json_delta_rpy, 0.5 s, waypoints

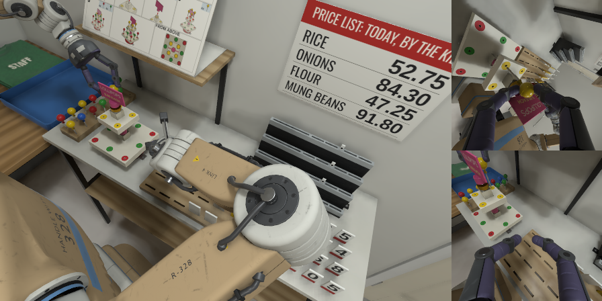R 412 4 1071, 45 62 -64, 81 -59 0, 17, tips 0 -17 146, 0 17 146. L 432 265 1099, 11 -74 -67, 67 -44 60, 21, tips 0 19 146, 0 -19 146. Base. Camera 118 -364 1617, 55 32 -77, 62 -78 12

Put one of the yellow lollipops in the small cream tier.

{"right": {"position": {"x": -0.1, "y": -0.1, "z": 0.0}, "thumb": {"thumb_x": 0.0, "thumb_y": -0.2, "thumb_z": -0.4}, "index": {"index_x": 0.0, "index_y": 0.2, "index_z": 0.1}}, "left": {"position": {"x": 0.9, "y": 1.1, "z": -6.0}, "rotation": {"roll": 0.1, "pitch": 0.0, "yaw": 0.1}, "grip": 0.05, "thumb": {"thumb_x": 0.0, "thumb_y": -7.6, "thumb_z": -2.4}, "index": {"index_x": 0.0, "index_y": 12.3, "index_z": -4.4}}}
